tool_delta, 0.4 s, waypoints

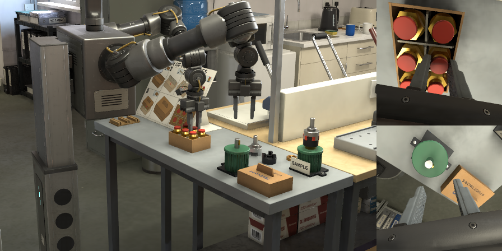R 196 542 1933, 0 100 0, 100 0 -6, 45. L 28 678 2234, -1 100 0, 83 1 56, 28. Base. Camera 754, 0 29 96, 100 -1 0

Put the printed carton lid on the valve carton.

R495504503500500497481 L500499490499499500514 B500500500
